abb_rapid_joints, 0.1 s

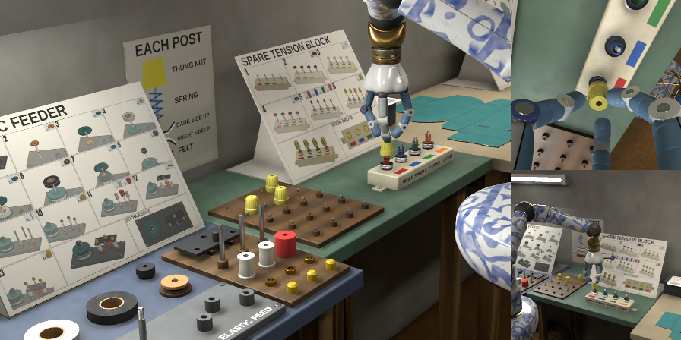R joints -14 57 -73 101 58 70 126, 451 -259 111, 0 0 -100, -93 38 0, 28, tips 0 -21 146, 21 9 146, -14 17 146. Torso joints 520. Base. Camera -34 1266 582, 44 -84 -32, -89 -45 -4
MoveAbsJ [-13.9,56.8,-72.9,101.0,58.4,69.7,125.8], vmax, fine, tool0;
g_MoveTo 27.8;
Set_thumb [0.0,-21.4,145.9];
Set_index [20.9,8.5,146.4];
Set_middle [-13.9,16.7,146.2];
Set_torso [520.4];
Set_base [0.0,0.0,0.0];

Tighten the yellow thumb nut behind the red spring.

MoveAbsJ [-14.5,54.7,-72.2,98.8,55.3,70.8,115.3], vmax, fine, tool0;
g_MoveTo 35.1;
Set_thumb [0.0,-24.1,145.8];
Set_index [22.9,12.0,146.2];
Set_middle [-21.5,14.2,146.2];
Set_base [-0.2,0.0,0.0];
